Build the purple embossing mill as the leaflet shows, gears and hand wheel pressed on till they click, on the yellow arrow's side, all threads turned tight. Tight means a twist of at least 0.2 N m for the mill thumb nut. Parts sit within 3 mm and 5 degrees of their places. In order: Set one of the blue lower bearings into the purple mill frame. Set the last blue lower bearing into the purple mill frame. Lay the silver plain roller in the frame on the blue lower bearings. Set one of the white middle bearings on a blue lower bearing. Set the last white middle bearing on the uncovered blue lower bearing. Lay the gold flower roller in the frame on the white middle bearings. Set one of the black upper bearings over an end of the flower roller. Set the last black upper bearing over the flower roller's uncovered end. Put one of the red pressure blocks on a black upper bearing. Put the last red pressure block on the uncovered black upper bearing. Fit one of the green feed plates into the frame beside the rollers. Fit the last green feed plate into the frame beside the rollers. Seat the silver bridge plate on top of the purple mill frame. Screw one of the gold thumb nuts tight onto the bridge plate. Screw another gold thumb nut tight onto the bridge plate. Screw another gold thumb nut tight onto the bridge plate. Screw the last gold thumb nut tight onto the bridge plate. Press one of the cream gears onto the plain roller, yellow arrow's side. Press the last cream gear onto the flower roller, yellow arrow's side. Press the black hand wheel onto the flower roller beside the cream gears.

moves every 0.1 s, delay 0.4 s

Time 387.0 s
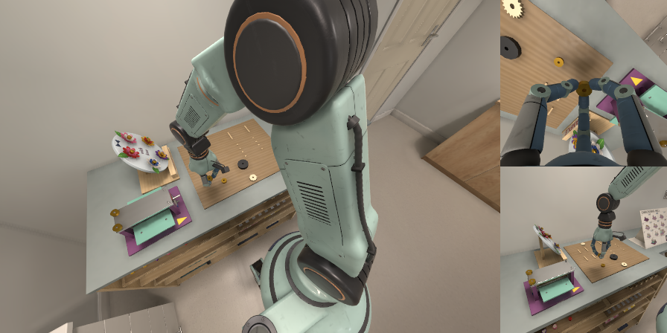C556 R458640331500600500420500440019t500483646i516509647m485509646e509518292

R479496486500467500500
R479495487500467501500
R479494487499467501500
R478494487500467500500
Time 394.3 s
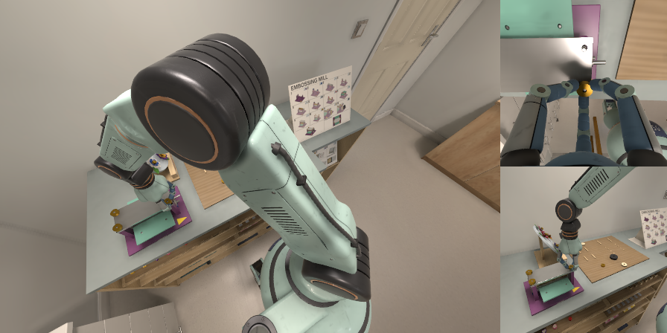C556 R424643310501600501600499496019t500483645i515510646m485509647e489527286

R500500501t500499500i499500500m500499500
Rt500498500i502501500m498501500
R500500500t500496500i503502500m497502500
Rt500493500i506503499m494504499
Rm494504500
Rt500496501i504501500m496502500
Rt500498501
R500500500500488500500
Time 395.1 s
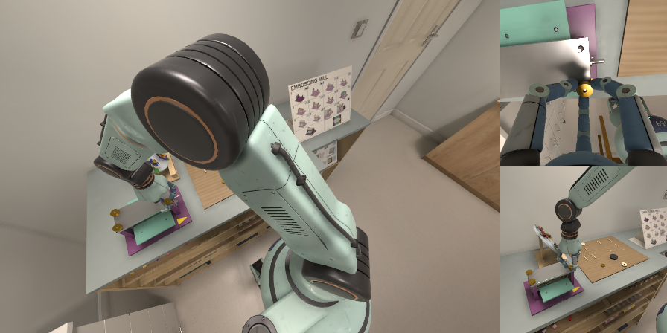C556 R424643310501600501600499492024t500481646i518511647m482511647e489527286

R500500500500466500500m500499500
R500500500500451500500
R500500500500447500500
R500500500500445500500
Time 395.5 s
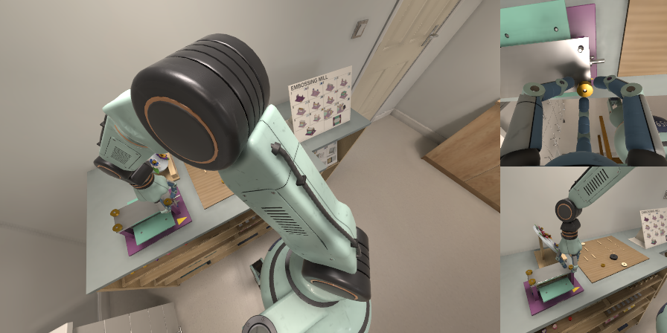C556 R424643310501600501600499493036t500475646i522513646m477514647e489527286

R500500500500446500500
R500500501500446500500
R500500501500446500500
R500500500500446500500
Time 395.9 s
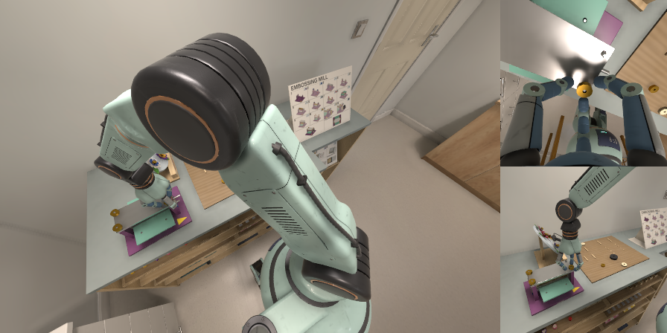C556 R424643310500600501584499555036t500474647i523513647m477513647e489527286

R500500500500445500500
R500500500500446500500
R500500500500446500500
R500500500500446499500
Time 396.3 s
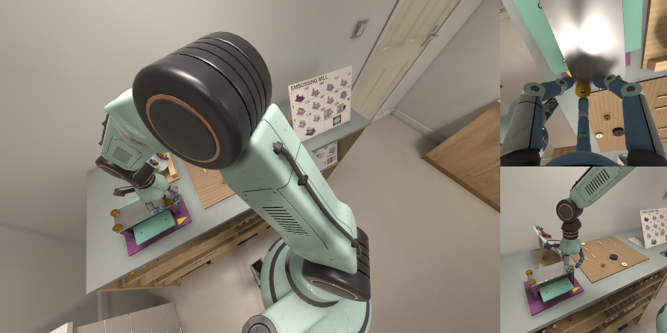C556 R424643310499600501517499599036t500474647i523513647m477513647e489527286

R500500500500447499500
R500500500500446500500
R500500500500445500500
R500500500500445500500
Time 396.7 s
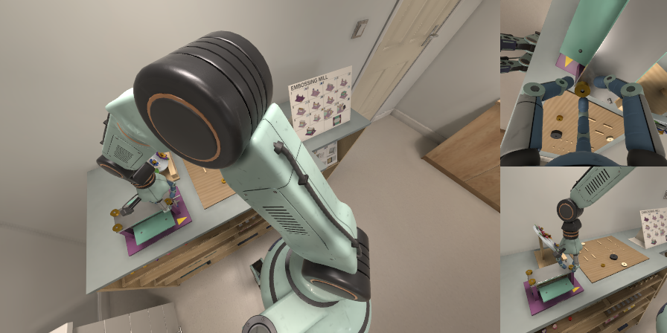C556 R424643310499600500438499578036t500474647i523513647m477513647e489527286

R500500500500446500500
R500500500500446500500
R500500500500445500500
R500500500501446500500
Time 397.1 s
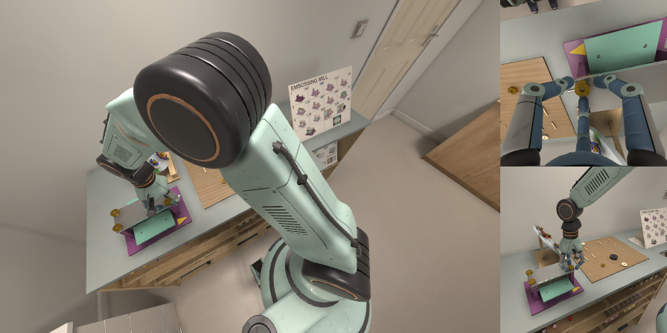C556 R424643310500600499400500508036t500474647i523513647m477513647e489527287

R500500500501446500500
R500500500500445499500
R500500500500445499500
R500500500500445500500
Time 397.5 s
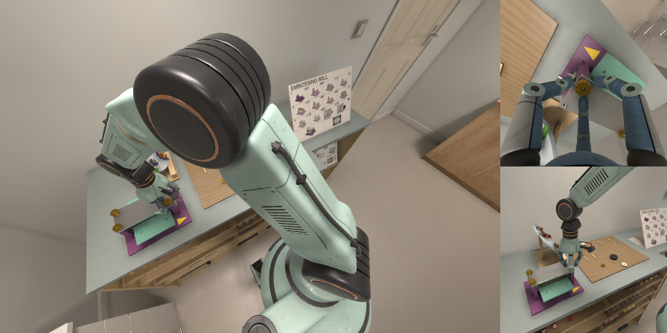C556 R424643310500600499427499432036t500474647i523513647m477513647e489527287

R500500500500447500500
R500500500500446500500
R500500500500445500500
R500500500500458500500
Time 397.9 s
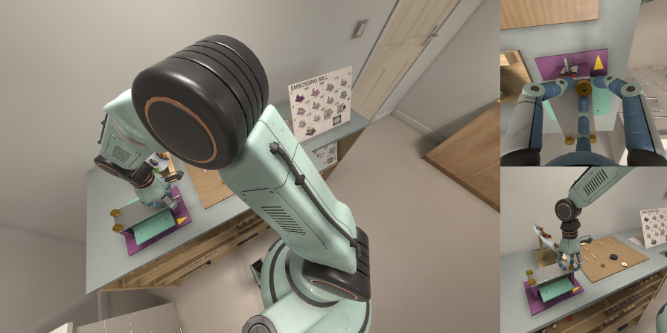C556 R424643310501600499491500400036t500474647i523513647m477513647e488528287

R500500500500480500500
hold
hold
hold
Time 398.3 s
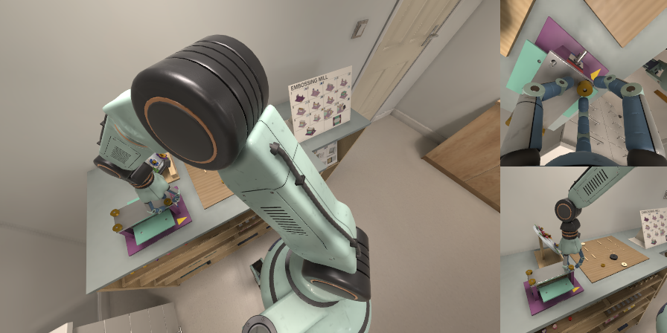C556 R424643310501600500574499433036t500474647i523513647m477513647e488528286

hold
hold
hold
Rt500505500i496498500m505498500
hold
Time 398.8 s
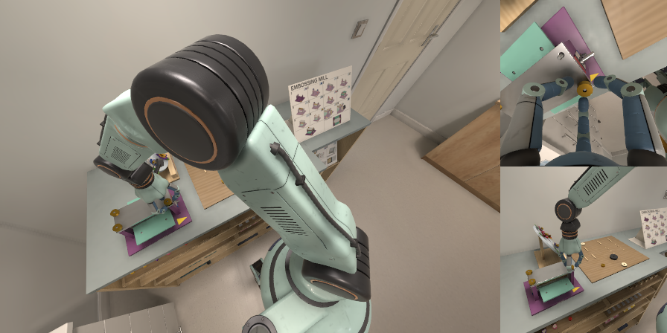C556 R424643310501600501585499447036t500474647i523513647m477513647e488528286

R501500499500500501500t500505500i496498500m505497500
Rt500505500i496497500m505497500
Rt500505500i496497500m505497500
R500500500499504500500t500505500i496497500m505497500
R500500500499523500500t500503499i496498498m504497498
R500500500500543500500t500508496i489494494m511493494
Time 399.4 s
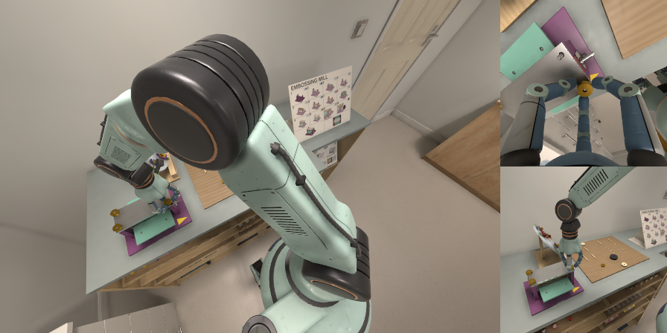C556 R424643310501600501585500447027t500479647i519511647m482511647e489527286

R500501500500552500500t500513493i483491490m516489489
R500500500500555500500t500514492i482491490m517489489
R501499500500554500500t500514493
R501499500500555500500
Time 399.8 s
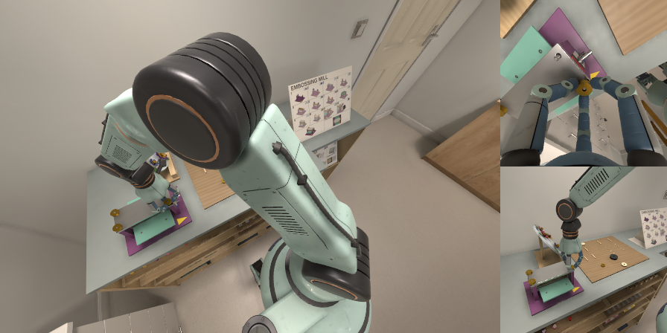C556 R424643310500600500576500435022t500482647i518509647m485510648e489527286

R501499500500555500500i483492491
R501499500500554500500
R501499499499553500500
R501499499499555500500
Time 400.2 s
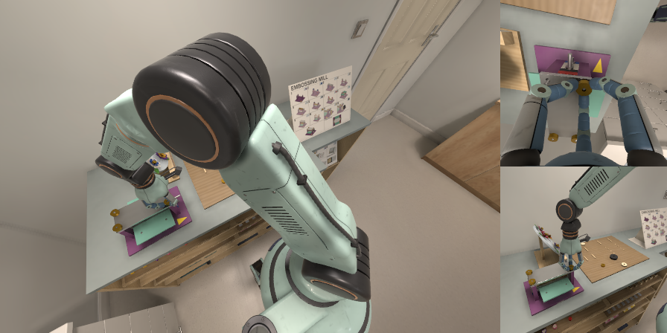C556 R424643310500600500505500400019t500483646i517509646m486509646e489527286

R500499499500555500500
R500499499500555500500
R500499498500554500500
R500499498500554500500
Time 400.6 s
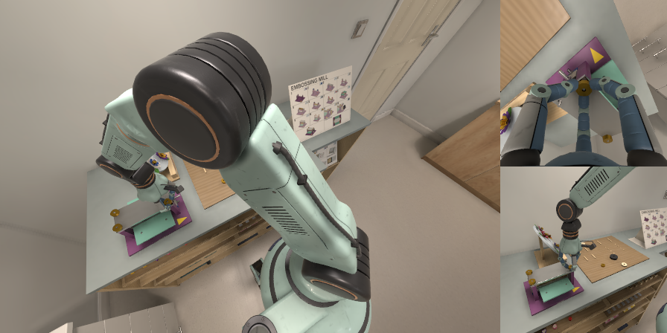C556 R424643310500600500430500428019t500483646i516509646m485509646e489527286

R499499499500554500500
R499499499499554500500
R499499499500554501500
R499499499500553501500
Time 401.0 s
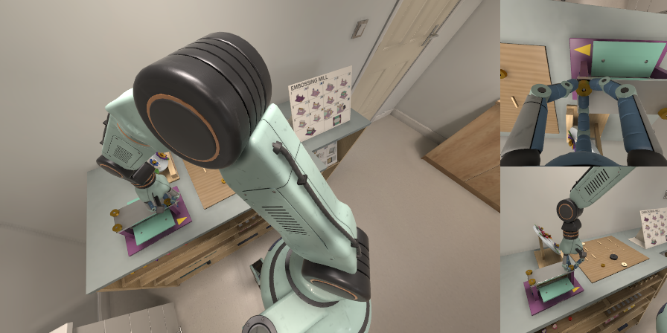C556 R424643310500600500400500504019t500483646i516509646m485509646e489527286

R499499499500554500500
R499499499500555500500
R498499499500555500500
R498499499500554501500
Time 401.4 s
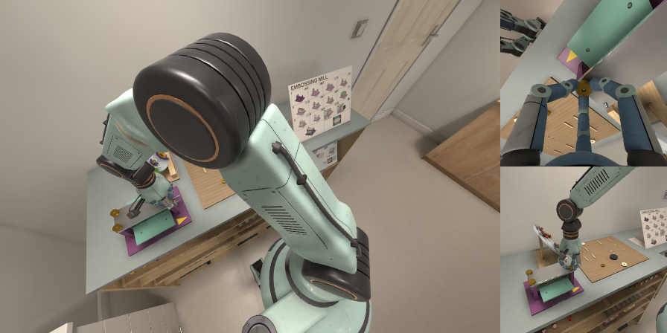C556 R424643310500600500435500576019t500483646i516509646m485509646e489527286

R499499500500554501500
R499499500500554500500
R499499500500555500500
R499499500501554500500i485490491m517488489
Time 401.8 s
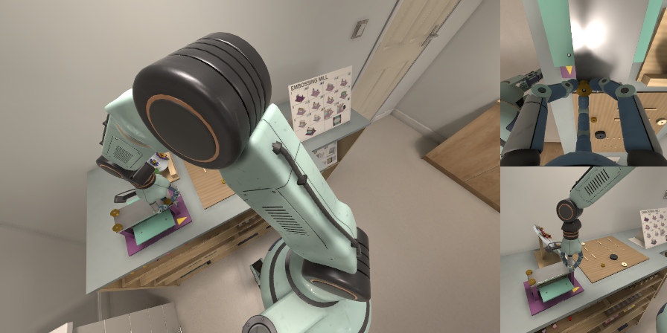C556 R424643310501600500512500599019t500483646i516510646m485509646e489527286

R499499500500554500500
R499499500500550500500
R499499501500531500500
hold
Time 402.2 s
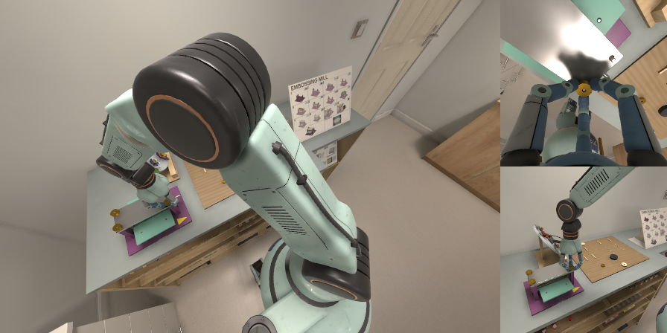C556 R424643310500600500582500558019t500483646i516510646m485509646e489527286

hold
hold
Rt500507497i492495496m509494496
Rt500499500i499500500m501500500
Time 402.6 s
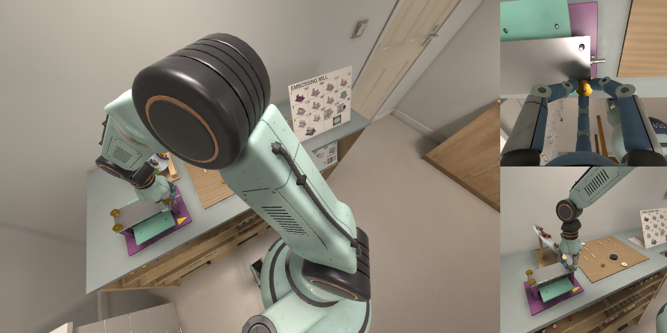C556 R424643310501600500600499494019t500483646i516509646m485509646e489527286

Rt500498500i502501500m498501500
R500499500t500496500i503502500m497501500
Rt500493500i506503500m494503499
R500500500500500500500m494503499
Ri503501500m496502500
Rt500498500
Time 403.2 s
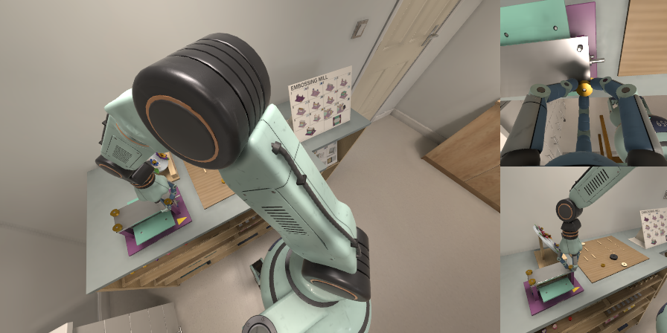C556 R424643310500600500600499492024t500481646i518511647m483510647e489527286

R501500500500488500500
R501500500500466500500
R500500500500451500500
R500500500500447500500
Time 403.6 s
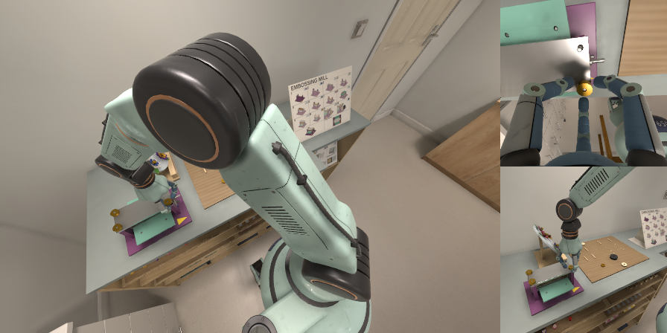C556 R424643310500600500600500492035t500475646i523513647m478513646e489527286

R500500500500446500500
R500500500500446500500
R500500500500445500500
R500500500500446500500
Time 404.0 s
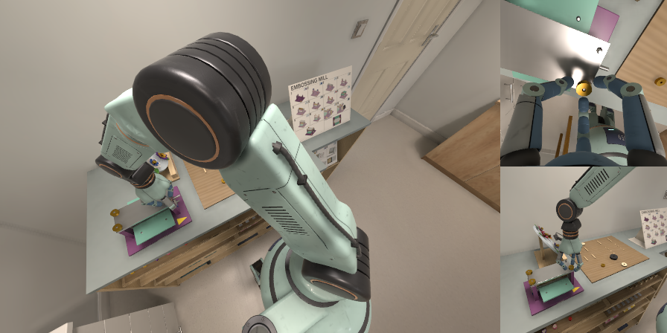C556 R424643310500600500593500536036t500474646i523513646m477513647e489527286

R500500500500446500500
R500500500500446500500
R500500500500446500500
R500500500500446500500
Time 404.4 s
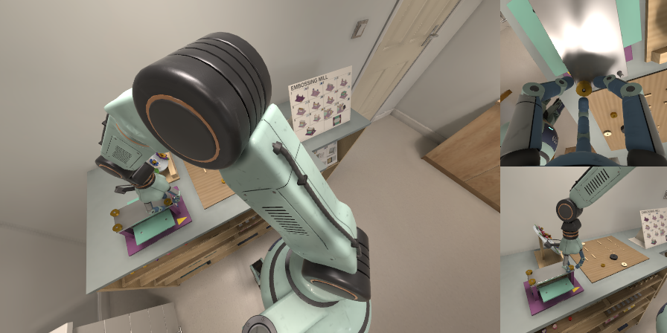C556 R424643310500600500527500596036t500474646i523513646m477513647e489527286

R500500500500446500500
R500500500500446500500
R499500500500447500500
R499500500500446500500
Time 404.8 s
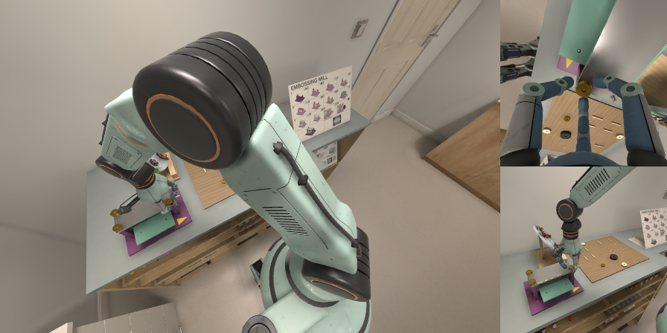C556 R424643310500600500448500585036t500474646i523513646m477513647e489527286

R500500500500445499500
R500500500500446499500
R500500500500446500500
R500500500500446500500
